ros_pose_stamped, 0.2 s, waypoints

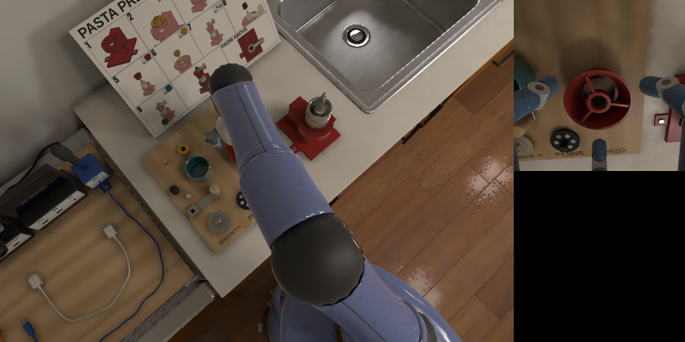R 541 -9 977, 0 0 -100, -52 -86 0, 91, tips 0 -54 146, 46 27 146, -47 27 147. Base. Camera 258 127 1759, 26 -15 -96, -59 -81 -3
pose: {position: {x: 0.5408, y: -0.0088, z: 0.9766}, orientation: {x: 0.964, y: -0.268, z: 0.002, w: 0.000}}
gripper: {position: 0.0911}
thumb: {thumb_x: 0.0000, thumb_y: -0.0537, thumb_z: 0.1463}
index: {index_x: 0.0461, index_y: 0.0265, index_z: 0.1461}
middle: {middle_x: -0.0466, middle_y: 0.0269, middle_z: 0.1465}
base: {forward: 0.0000, left: 0.0000, turn_left: 0.000}

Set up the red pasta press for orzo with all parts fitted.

pose: {position: {x: 0.5410, y: -0.0086, z: 0.9486}, orientation: {x: 0.964, y: -0.268, z: 0.000, w: 0.001}}
gripper: {position: 0.0845}
thumb: {thumb_x: 0.0000, thumb_y: -0.0492, thumb_z: 0.1463}
index: {index_x: 0.0421, index_y: 0.0240, index_z: 0.1461}
middle: {middle_x: -0.0432, middle_y: 0.0249, middle_z: 0.1465}
